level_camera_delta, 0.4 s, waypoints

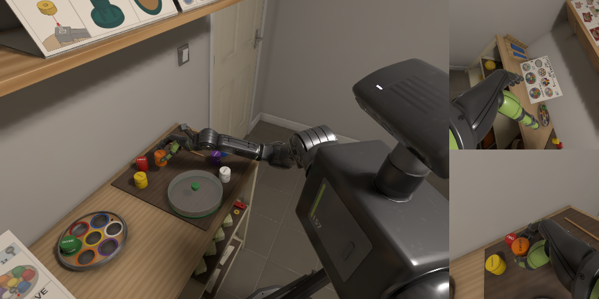R -222 691 774, -71 64 -29, -38 -1 92, 40, tips 15 19 124, 24 74 125, 7 74 125, -10 40 61, -21 40 55. L 26 495 -60, -63 9 77, 72 -30 62, 96, tips 15 12 123, 21 -106 124, 4 -106 125, -13 -107 122, -28 -104 102. Base. Camera 795, 3 64 76, 100 -4 0

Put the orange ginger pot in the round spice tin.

R462485409500500500485t501517497i499492498m500491497r500501497l500501498 L499500499 B500500500
